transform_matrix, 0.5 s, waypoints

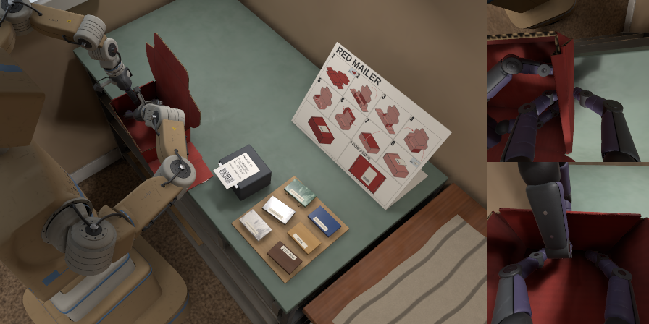R 463 176 776, 17 76 -63, 97 -23 0, 55, tips 0 -37 146, 0 35 146. L 466 199 789, 12 -17 -98, 24 96 -14, 8, tips 0 14 143, 0 -11 144. Base. Camera -7 -754 1985, 39 37 -84, 69 -73 0
right matrix: 0.145 0.974 0.174 0.463 0.615 -0.226 0.755 0.176 0.775 -0.002 -0.632 0.776; gripper: 0.055; thumb: 0.000 -0.037 0.146; index: 0.000 0.035 0.146
left matrix: -0.964 0.237 0.122 0.466 0.215 0.961 -0.174 0.199 -0.158 -0.141 -0.977 0.789; gripper: 0.008; thumb: 0.000 0.014 0.143; index: 0.000 -0.011 0.144
base: 0.000 0.000 0.000

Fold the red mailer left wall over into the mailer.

right matrix: 0.141 0.974 0.176 0.464 0.602 -0.226 0.766 0.191 0.786 -0.002 -0.618 0.786; thumb: 0.000 -0.035 0.146; index: 0.000 0.036 0.148
left matrix: -0.961 0.252 0.113 0.462 0.227 0.955 -0.191 0.186 -0.156 -0.158 -0.975 0.782; gripper: 0.000; thumb: 0.000 -0.013 0.129; index: 0.000 0.020 0.123
